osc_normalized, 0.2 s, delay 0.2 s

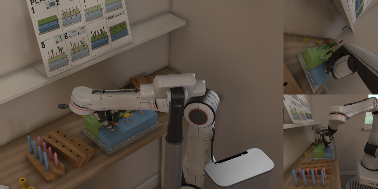R 454 150 111, 2 -25 -97, 71 -68 19, 7, tips 22 52 176, 34 80 178, 9 81 178, -14 61 79, -31 59 72. Base. Camera -924 670 1292, 74 -35 -58, -43 -90 0

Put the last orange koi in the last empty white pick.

[0.000, 0.000, 0.000, 0.000, 0.000, 0.000, 0.80, 0.000, -0.013, 0.003, 0.001, 0.021, 0.001, 0.000, 0.015, 0.001, 0.000, 0.000, 0.000, 0.000, 0.000, 0.000, 0.000, 0.000, 0.000]
